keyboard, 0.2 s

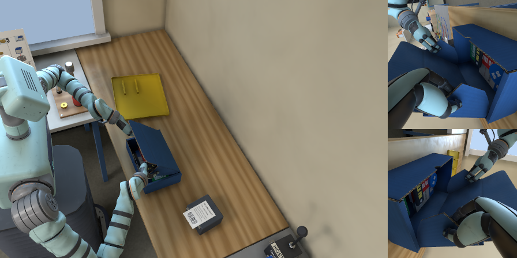R -5 1231 688, 74 59 32, -33 -9 94, 0, tips 13 36 102, 18 46 104, 4 46 103. L -100 1229 888, 72 59 37, -52 9 85, 0, tips 13 -36 102, 17 -46 104, 3 -46 103. Base. Camera 1376, 10 80 60, 99 -12 0

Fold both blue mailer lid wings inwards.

R> a7 f16 s3 i3 l5 L> a7 f16 s4 i2 e1 l5
